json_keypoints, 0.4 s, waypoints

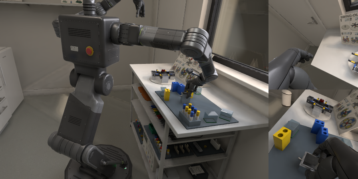R 250 -524 894, -13 25 -96, 89 45 0, 19, tips 15 22 125, 15 70 126, 6 43 74, -10 40 67, -22 39 59. L 499 -70 1339, 0 0 -100, -100 0 0, 96, tips 15 12 123, 21 -106 124, 4 -106 125, -13 -107 122, -28 -104 102. Base. Camera -803 -639 1367, 83 38 -41, 43 -90 4
{"right": {"points": [265.8, -554.1, 1008.9, 232.8, -533.3, 893.7, 268.0, -515.5, 893.6], "thumb": [14.9, 22.2, 124.6], "index": [15.0, 70.2, 125.9], "middle": [6.3, 43.1, 73.9], "ring": [-10.1, 40.1, 66.6], "little": [-21.6, 38.9, 59.3]}, "left": {"points": [498.7, -69.3, 1458.8, 440.9, -69.5, 1338.7, 556.9, -69.5, 1338.9], "thumb": [15.1, 12.0, 123.1], "index": [21.1, -105.7, 124.2], "middle": [4.0, -106.2, 125.3], "ring": [-12.5, -106.9, 121.5], "little": [-28.1, -104.4, 102.2]}, "base": [0.0, 0.0, 0.000]}

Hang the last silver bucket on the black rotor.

{"right": {"points": [266.1, -554.4, 1025.2, 240.5, -529.9, 910.0, 260.9, -519.6, 909.9], "thumb": [16.0, 37.0, 121.4], "index": [17.2, 55.0, 121.7], "middle": [6.3, 43.1, 70.9], "ring": [-10.1, 40.1, 63.6], "little": [-20.6, 39.9, 57.3]}, "left": {"points": [498.8, -69.4, 1458.7, 441.0, -69.6, 1338.6, 557.0, -69.6, 1338.8]}}
